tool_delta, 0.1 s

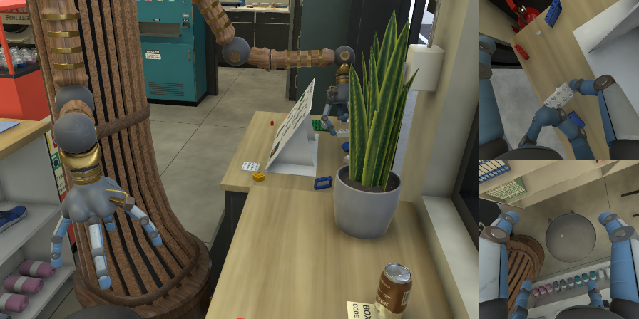R -296 589 712, 10 99 -6, -96 8 -25, 195, tips 0 -110 179, 109 0 179, 0 109 179, -109 0 179. L 409 594 1434, 3 93 -36, -100 1 -7, 60, tips 0 41 179, 140 0 161, -1 -39 178, 26 0 113. Base. Camera 1487, 0 45 89, 100 0 0

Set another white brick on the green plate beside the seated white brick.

R500500500 L481496451505500488485t500498499i500500500m500504499r500500500
